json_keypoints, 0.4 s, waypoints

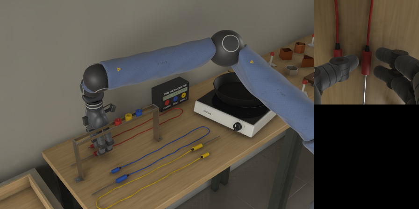R 882 98 892, 0 0 -100, -96 29 0, 23, tips 0 -24 177, 15 22 178, -15 22 178. Base. Camera 127 800 1727, 48 -69 -54, -83 -56 -1
{"arm": {"points": [881.9, 97.2, 1012.1, 902.8, 91.3, 892.2, 861.8, 103.9, 892.1], "thumb": [0.0, -23.7, 176.6], "index": [15.2, 21.7, 177.8], "middle": [-15.2, 21.7, 177.8]}, "base": [0.0, 0.0, 0.000]}

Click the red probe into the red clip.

{"arm": {"points": [883.1, 97.4, 1005.3, 902.5, 91.6, 885.1, 861.6, 104.2, 885.5], "thumb": [0.0, -23.9, 176.7], "index": [15.2, 21.8, 177.7], "middle": [-15.2, 21.8, 177.7]}, "base": [-0.1, -0.5, 0.000]}
